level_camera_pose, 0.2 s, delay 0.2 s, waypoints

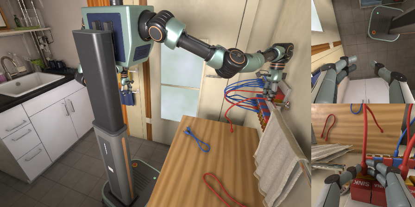R 584 399 720, -4 98 -20, 31 21 93, 9, tips 0 -12 144, 12 14 146, -12 15 147. L -256 593 1186, 0 100 0, -50 0 -86, 29, tips 0 24 146, 12 -23 147, -12 -23 146. Base. Camera 1523, -1 51 86, 100 2 0
R646600430496598480531521593009t500500500i500500500m500500500 L436648547500600500450500414029t500500500i500500500m500500500 B500500500

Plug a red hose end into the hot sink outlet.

R646600430495598480531520593000t500518489i500485493m500483492 B499500500
